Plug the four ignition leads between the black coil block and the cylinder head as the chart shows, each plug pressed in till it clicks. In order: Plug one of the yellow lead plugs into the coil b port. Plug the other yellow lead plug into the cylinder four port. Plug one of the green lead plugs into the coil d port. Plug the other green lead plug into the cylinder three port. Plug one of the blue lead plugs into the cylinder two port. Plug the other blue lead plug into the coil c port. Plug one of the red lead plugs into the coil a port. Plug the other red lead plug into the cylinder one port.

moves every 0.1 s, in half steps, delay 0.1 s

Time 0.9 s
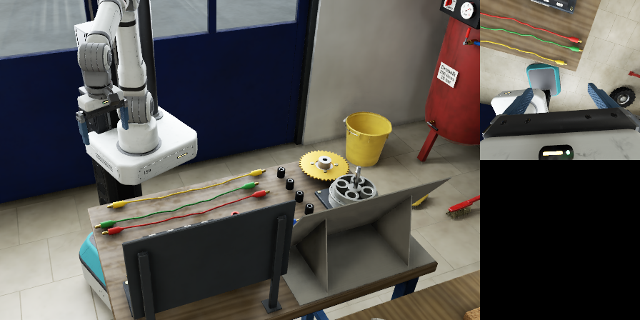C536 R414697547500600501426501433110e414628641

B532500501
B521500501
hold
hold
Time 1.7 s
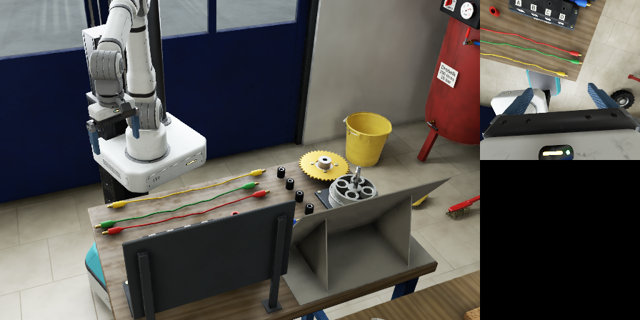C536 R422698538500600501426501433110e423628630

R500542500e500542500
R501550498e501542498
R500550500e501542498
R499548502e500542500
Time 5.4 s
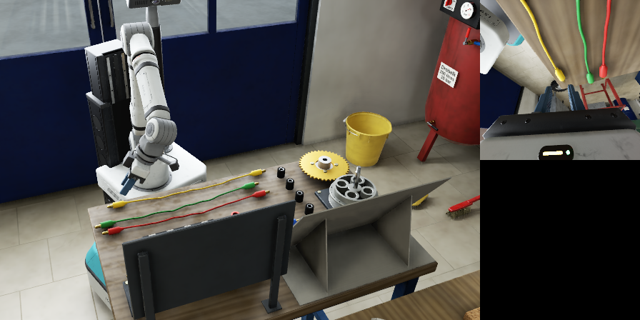C536 R420743546446584494512500401031e424660632

R500514504495470518500
R499508504496476516500
R499506502496482511500
R500502500498488506500
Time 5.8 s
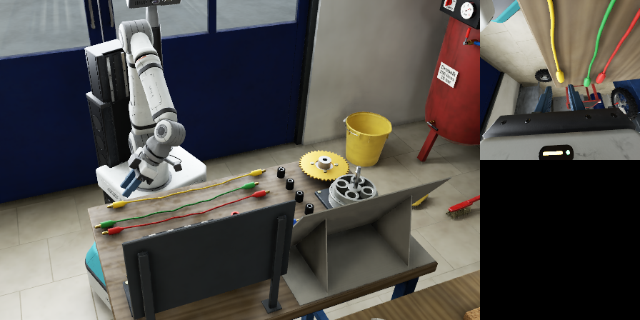C536 R419746547439576479533500406031e422660636

hold
R500500500500500500500
hold
hold
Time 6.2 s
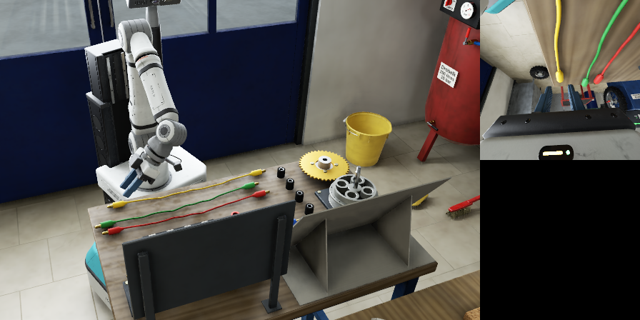C536 R419746547438574475538500407031e421660637

R478514490
R460530481500502500500
R469544486
R489548496
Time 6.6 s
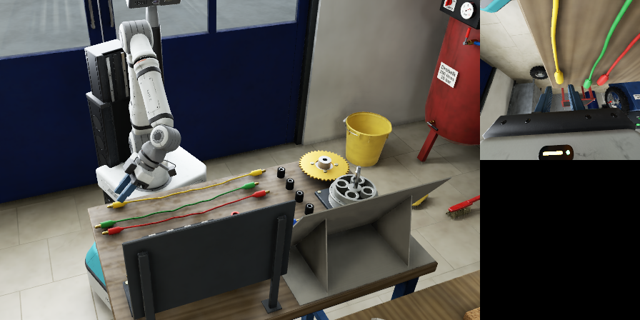C536 R414751545438574476537500407031e422660635

R498538499
R499524497
R500510500
R500506500501500498469
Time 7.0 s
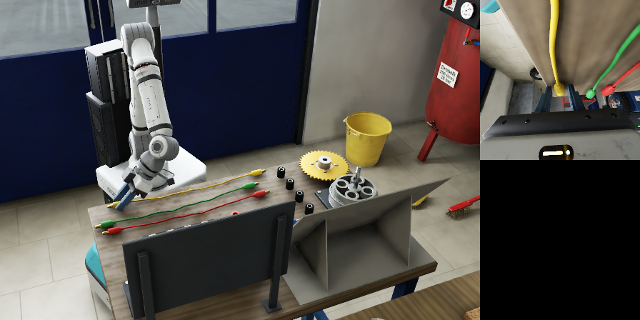C536 R413757545437574476537500407031e424660630

hold
hold
hold
R502506494
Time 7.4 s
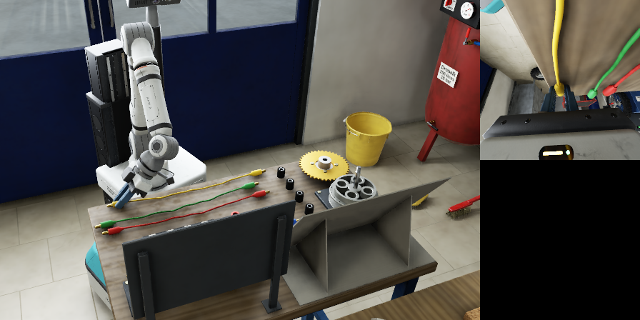C536 R413757545438574476536501407016e424660630

hold
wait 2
R505484498498500493500
R511462498499502485500
R523446500503504475500
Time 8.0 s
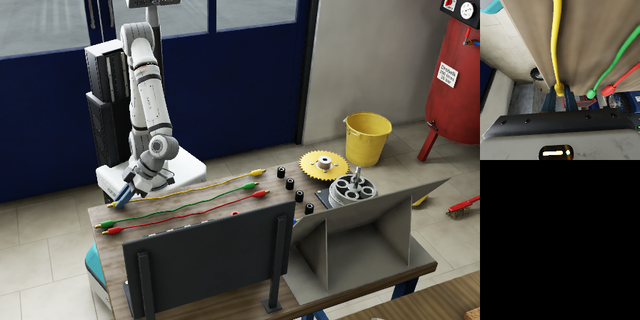C536 R414756545439575476536500407015e424660632

R537448499504504467500
R546460496505504464500
R549470495505504464500
R553480490505506464500
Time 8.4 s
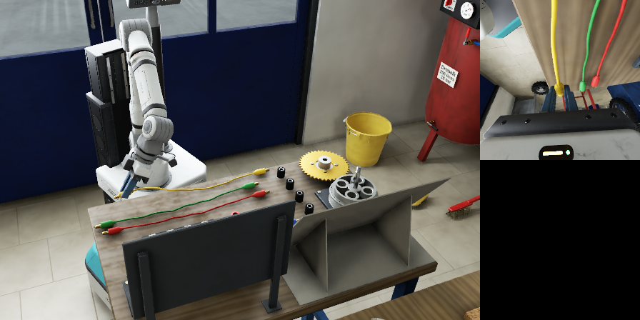C536 R421746545456588479533494406015e421660639

R554484488505506464500
R553488484505506464500
R553488480506508462500
R551488473505510464500
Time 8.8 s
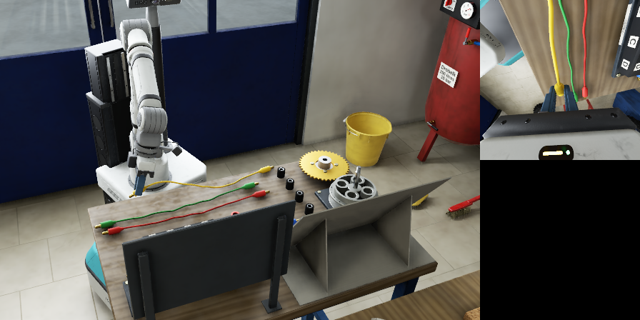C536 R433742542481597484526490404015e422660638

R550486465505510464500
R547488460505510464500
R547486456505510464500
R546486453505512464500
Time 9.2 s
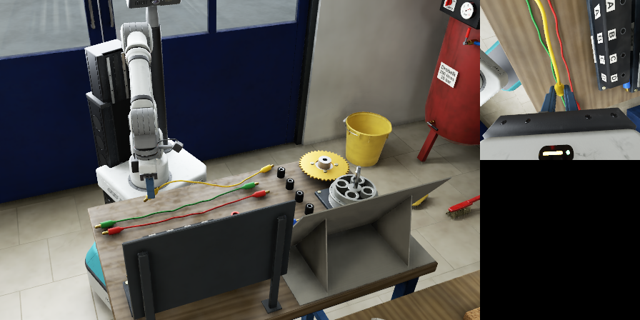C536 R444740535506599489516488402015e424660630

R544488453505512465500
R542488452505512465500
R542486452505512464500
R540488451505510464500
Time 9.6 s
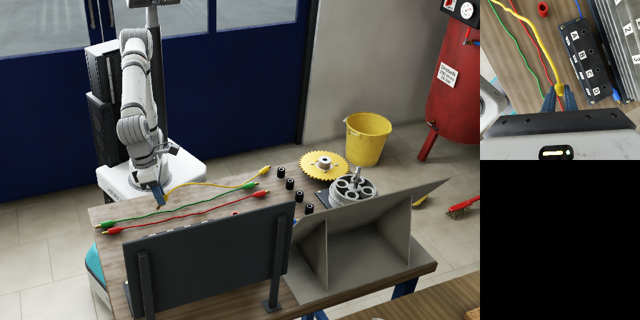C536 R453737525531595492504490401015e425661620

R539490453505510464500
R541492454505510464500
R543494454505510464500
R545502455503510465500
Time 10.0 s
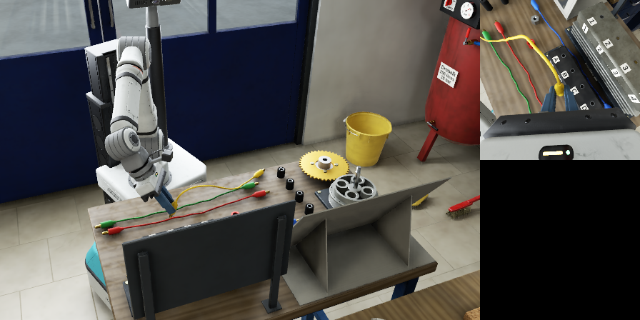C536 R461734515552585492495494400015e424663609

R544506457502510467500
R536508469503508475500
R524508481502504484500
R513504494
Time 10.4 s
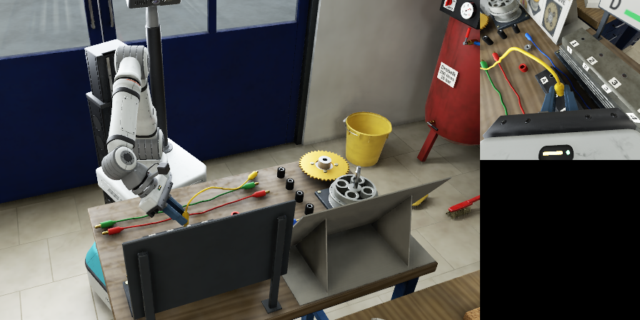C536 R471735505571569490487499401015e425666600

hold
hold
hold
R504506501
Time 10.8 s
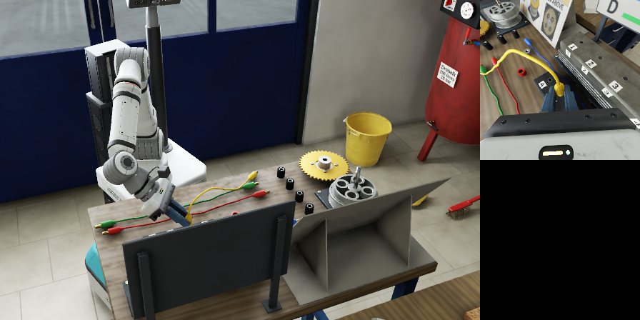C536 R473736505574567489486500401015e425666599

R507512503502500501500
R506514502
R502514501
R500514500499500502500
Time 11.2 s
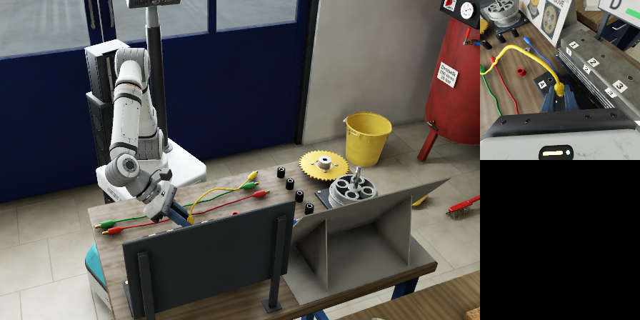C536 R474738505573567490486501401015e425667598

R500516500
R500518500
R500522500
R500526500
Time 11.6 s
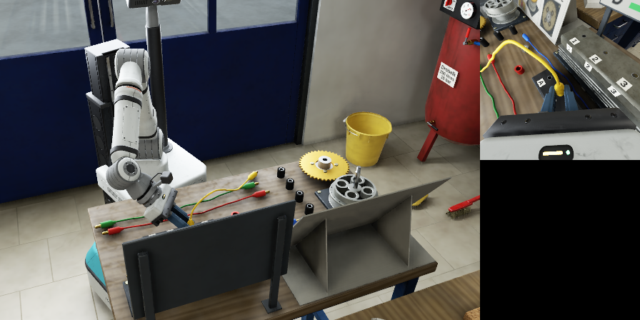C536 R474741505573567490486500401015e425667597

R500524500501500503500
R503528499
R503526499502500505500
R503524499502500507500
